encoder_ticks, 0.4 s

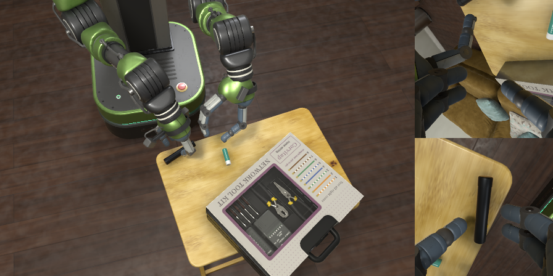R joints -26 30 83 7 -74 170, 633 65 685, 0 0 -100, -80 -60 0, 36, tips 0 -27 145, 12 26 147, -12 26 147. L joints 0 16 112 -7 -91 -85, 656 163 767, 55 -54 -63, 27 84 -48, 36, tips 0 27 145, 12 -26 146, -12 -26 146. Torso joints 370. Camera 1073 53 1573, -45 10 -89, 19 98 1
1749,2392,2997,2125,1206,3983,36,0,-27,145,12,26,147,-12,26,147,2052,2227,3327,1969,1014,1079,36,0,27,145,12,-26,146,-12,-26,146,370

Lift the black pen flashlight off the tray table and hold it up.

1749,2390,2988,2121,1216,3988,30,0,-24,145,12,23,147,-12,24,147,2052,2227,3327,1969,1014,1079,36,0,27,145,12,-25,146,-12,-25,146,370
